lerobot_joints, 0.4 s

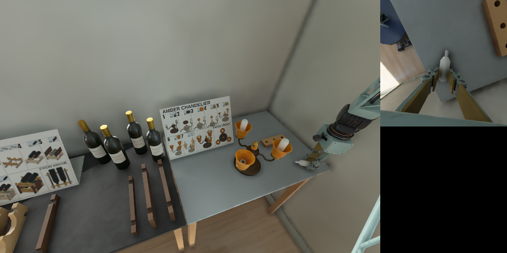R joints 21 48 109 0 24 -115, 719 -271 28, 0 0 -100, 100 6 0, 31. Torso joints 146. Base. Camera 59 233 780, 69 20 -69, 28 -96 0
{"j1.pos": 21.4, "j2.pos": 47.7, "j3.pos": 108.7, "j4.pos": -0.2, "j5.pos": 23.6, "j6.pos": -114.8, "grip.pos": 17, "t1.pos": 146.0, "forward.pos": 0.0, "left.pos": 0.0, "turn_left.pos": 0.0}

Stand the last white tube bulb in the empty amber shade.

{"j1.pos": 21.2, "j2.pos": 46.2, "j3.pos": 108.9, "j4.pos": -1.1, "j5.pos": 24.7, "j6.pos": -112.9, "grip.pos": 16, "t1.pos": 146.1, "forward.pos": 0.0, "left.pos": 0.1, "turn_left.pos": 0.0}
